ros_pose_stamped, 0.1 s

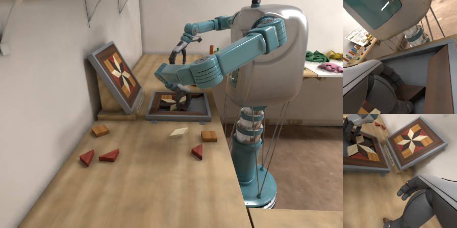R 417 -279 143, 0 0 -100, 81 59 0, 62, tips 15 8 125, 22 85 125, 4 86 125. L 385 110 29, -1 0 -100, 70 71 -1, 36, tips 15 -20 124, 21 -70 125, 4 -71 125. Base. Camera 390 1122 519, 5 -88 -47, -100 -5 0
right_pose: {position: {x: 0.4165, y: -0.2786, z: 0.1427}, orientation: {x: -0.452, y: -0.892, z: 0.002, w: 0.001}}
right_gripper: {position: 0.0625}
right_thumb: {thumb_x: 0.0151, thumb_y: 0.0079, thumb_z: 0.1246}
right_index: {index_x: 0.0216, index_y: 0.0849, index_z: 0.1254}
right_middle: {middle_x: 0.0041, middle_y: 0.0857, middle_z: 0.1255}
left_pose: {position: {x: 0.3848, y: 0.1100, z: 0.0292}, orientation: {x: -0.379, y: -0.925, z: 0.004, w: 0.005}}
left_gripper: {position: 0.0357}
left_thumb: {thumb_x: 0.0150, thumb_y: -0.0201, thumb_z: 0.1243}
left_index: {index_x: 0.0212, index_y: -0.0705, index_z: 0.1254}
left_middle: {middle_x: 0.0037, middle_y: -0.0712, middle_z: 0.1251}
base: {forward: 0.0000, left: 0.0000, turn_left: 0.000}

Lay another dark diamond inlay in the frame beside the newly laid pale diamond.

right_gripper: {position: 0.0627}
right_thumb: {thumb_x: 0.0151, thumb_y: 0.0078, thumb_z: 0.1246}
right_index: {index_x: 0.0217, index_y: 0.0851, index_z: 0.1255}
right_middle: {middle_x: 0.0042, middle_y: 0.0862, middle_z: 0.1255}
left_pose: {position: {x: 0.3846, y: 0.1095, z: 0.0291}, orientation: {x: -0.379, y: -0.925, z: 0.004, w: 0.005}}
left_gripper: {position: 0.0347}
left_thumb: {thumb_x: 0.0155, thumb_y: -0.0195, thumb_z: 0.1243}
base: {forward: -0.0002, left: -0.0001, turn_left: 0.000}
